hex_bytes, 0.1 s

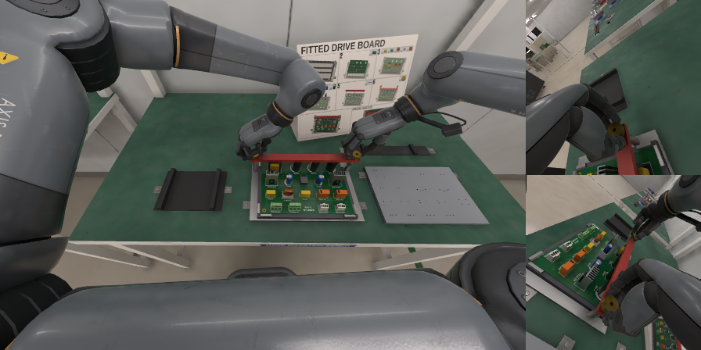R 276 392 340, 0 100 0, -100 0 1, 18, tips 15 30 123, 25 66 125, 6 62 123, -13 41 58. L -24 390 340, 1 100 1, 98 -1 21, 19, tips 17 -29 123, 25 -65 125, 6 -64 124, -13 -41 58. Base. Head -3 56. Camera 475, 0 83 56, 100 0 0

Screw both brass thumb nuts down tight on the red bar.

7FD802804800800800CE67F87C180D80082880780081C8088008008007FC8007FE7FE7FF809CB47FB83F80E8007DE8078007DF807800800800800800800800800
